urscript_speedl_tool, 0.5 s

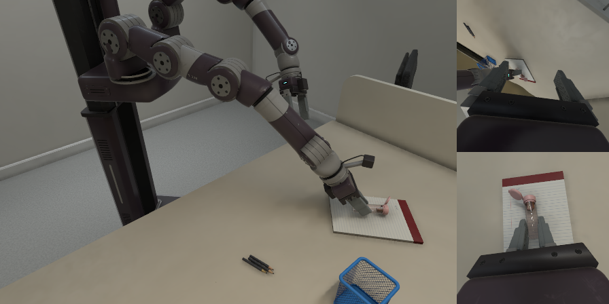R 344 573 566, 65 75 -12, -13 -4 -99, 23. L 212 446 850, 14 81 -57, 64 37 68, 94. Camera 604, -2 56 83, 100 3 0

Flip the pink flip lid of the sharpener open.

speedl(in_tool([-0.002, 0.000, 0.003, 0.00, 0.00, 0.00]), a=5) # right
rq_move(254) # right
speedl(in_tool([0.000, 0.000, 0.000, 0.00, 0.00, 0.00]), a=5) # left
rq_move(0) # left
